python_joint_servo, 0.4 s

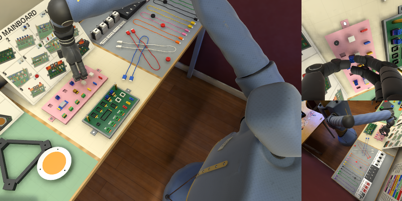R joints 123 14 -120 82 -68 44 0, 838 8 795, -11 14 -98, -92 36 15, 3, tips 0 -14 159, 15 14 161, -15 8 158. Torso joints 320. Base. Camera 233 352 1618, 27 -44 -85, -83 -56 3
arm.servo_j([2.149, 0.240, -2.099, 1.425, -1.183, 0.760, -0.002])
arm.gripper.move(0.003)
arm.move_thumb(0.000, -0.014, 0.159)
arm.move_index(0.015, 0.014, 0.161)
arm.move_middle(-0.015, 0.008, 0.158)
torso.move(0.320)
base.move(0.000, 0.000, 0.000)

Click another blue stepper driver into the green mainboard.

arm.servo_j([2.186, 0.316, -1.992, 1.681, -1.163, 0.688, 0.207])
arm.gripper.move(0.000)
arm.move_thumb(0.000, -0.009, 0.156)
arm.move_index(0.015, 0.008, 0.158)
arm.move_middle(-0.015, 0.007, 0.158)
